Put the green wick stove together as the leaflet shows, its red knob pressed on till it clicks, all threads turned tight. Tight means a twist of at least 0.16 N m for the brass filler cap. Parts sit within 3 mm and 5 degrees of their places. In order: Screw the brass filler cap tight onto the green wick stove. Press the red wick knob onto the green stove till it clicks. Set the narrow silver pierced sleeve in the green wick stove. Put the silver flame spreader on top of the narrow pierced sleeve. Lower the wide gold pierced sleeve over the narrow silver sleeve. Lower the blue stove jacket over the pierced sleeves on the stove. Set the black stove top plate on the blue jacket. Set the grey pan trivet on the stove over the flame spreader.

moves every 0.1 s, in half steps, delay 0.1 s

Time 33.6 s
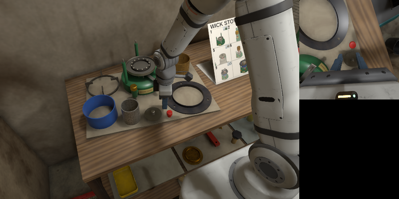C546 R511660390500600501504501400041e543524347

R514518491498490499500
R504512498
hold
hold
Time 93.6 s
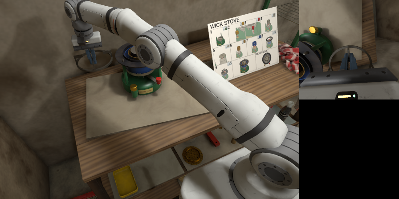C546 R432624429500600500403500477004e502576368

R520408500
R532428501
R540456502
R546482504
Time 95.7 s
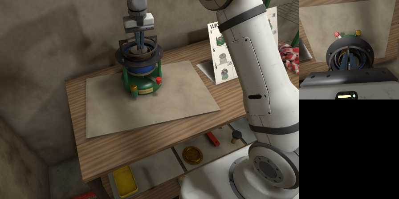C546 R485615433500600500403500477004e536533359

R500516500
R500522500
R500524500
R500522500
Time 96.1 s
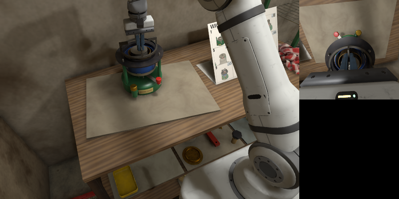C546 R485619433500600500403500477004e536534359

R500520500
R500516500
R501514498
hold
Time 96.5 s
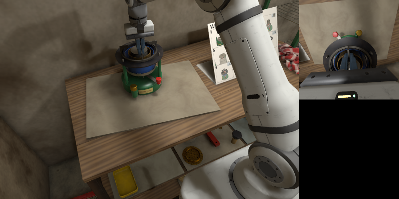C546 R485623433500600500403500477004e535535360

R500502500
hold
hold
R500502500500500500512
hold
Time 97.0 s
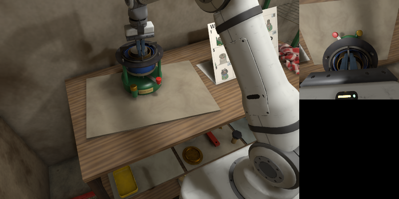C546 R485624433500600500403500477006e535535360

hold
hold
R500492500
R500480500
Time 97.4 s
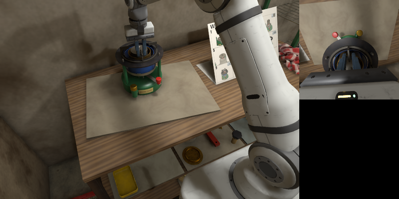C546 R485624433500600500403500477016e535535360

R503462500
R508444499
R528442499
R556454499
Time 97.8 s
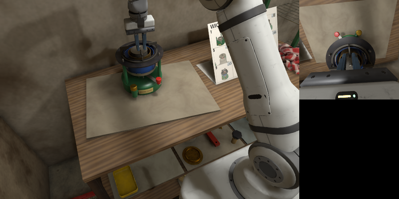C546 R487614433500600500403500477016e538532358

R582472496
R600484496
R610490496
R611492497
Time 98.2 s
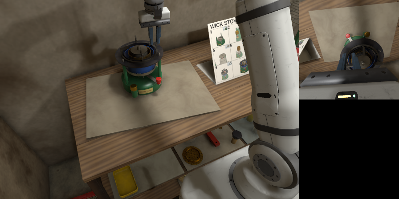C546 R505610432499600500403499477016e548525353

R607490497
R600490496
R581492498
R556496499
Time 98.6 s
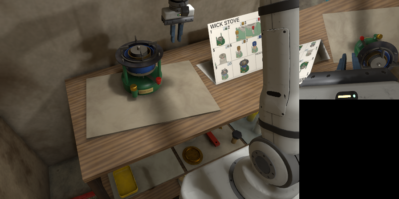C546 R525608432499600500403499477016e557521348

R528498499
R511500498
hold
hold
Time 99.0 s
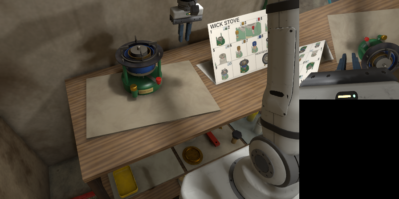C546 R529608432499600500403499477016e558520348

hold
hold
hold
hold
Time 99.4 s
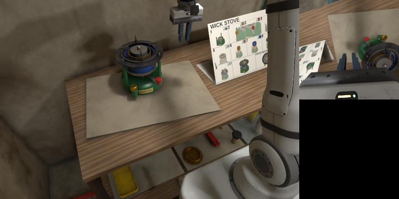C546 R529608432500600500403500477016e558520348

hold
hold
hold
hold
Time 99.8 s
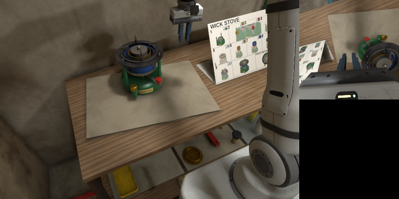C546 R529608432500600500403500477016e558520348

done
